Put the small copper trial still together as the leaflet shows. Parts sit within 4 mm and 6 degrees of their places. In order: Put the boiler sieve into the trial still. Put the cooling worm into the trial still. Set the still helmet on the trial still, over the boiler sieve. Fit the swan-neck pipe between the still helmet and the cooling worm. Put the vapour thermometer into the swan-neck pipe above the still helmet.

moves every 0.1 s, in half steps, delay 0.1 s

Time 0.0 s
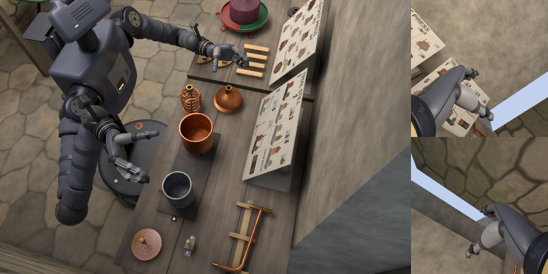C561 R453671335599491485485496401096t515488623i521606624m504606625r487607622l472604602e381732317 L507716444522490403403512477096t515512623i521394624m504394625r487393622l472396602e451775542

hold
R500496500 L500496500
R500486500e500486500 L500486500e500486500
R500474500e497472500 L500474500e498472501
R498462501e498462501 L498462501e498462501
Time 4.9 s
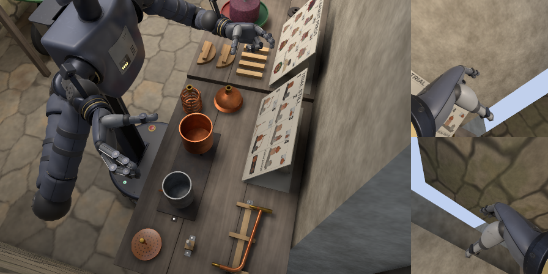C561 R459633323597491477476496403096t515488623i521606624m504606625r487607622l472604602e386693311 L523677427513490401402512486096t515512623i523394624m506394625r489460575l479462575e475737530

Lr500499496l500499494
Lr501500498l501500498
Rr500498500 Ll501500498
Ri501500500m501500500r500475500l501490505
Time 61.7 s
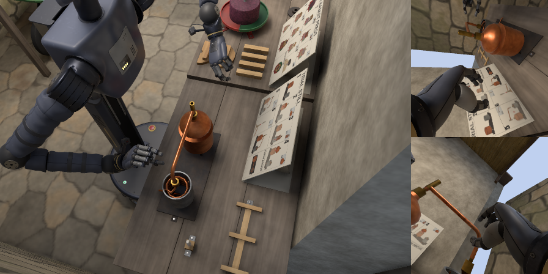C561 R444740362596510476513401509025t515519624i515574625m506544574r490541566l479540559e325726362 L505732449556581482531500595045t515483625i524423625m506424626r490459566l479461559e482667555

R492516454493532519500t500501500i500496500e482498543
R493518453492530521500t500502500
R495520451490528522500t500503499i500494499
R500522449490526525500t500502500i500499500
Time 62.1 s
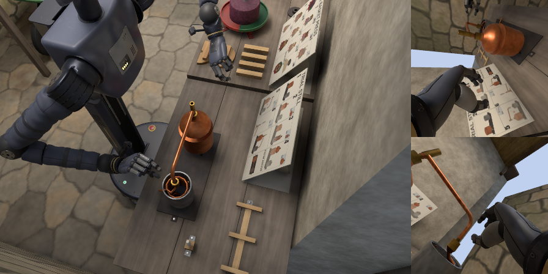C561 R442745351586522454530405511018t515523624i515569625m506543574r490541566l479540559e321725371 L505732449556581482531500595045t515483625i524423625m506424626r490459566l479461559e483667555

R505524448490522528500t501505499i501495499m500500499
R509528447490518531500t500500501i500502500m500500501
R513530446491516532500t500499500m500500501
R518532444492512534500
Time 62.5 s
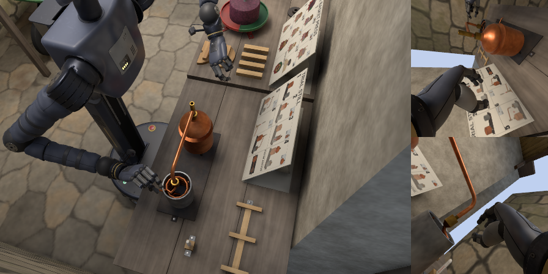C561 R443751339572535440551415511014t515526624i516567625m506543574r490541566l479540559e321729379 L505732449556581482531500595045t515483625i524423625m506424626r490459566l479461559e483667555

R520532445494506535500t500499500
R525530443495500537500
R527530446495496537500
R529530448495494537500
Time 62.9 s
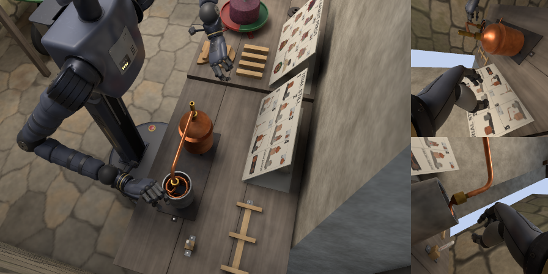C561 R447758327559548435571431514017t515525624i515569625m506543575r490541566l479540559e327737383 L505732449556581482531500595045t515483625i524423625m506424626r490459566l479461559e483667555

R531530451498492537500
R533526452499490535500
R533526455499488535500e553528451
R534526457499486535500
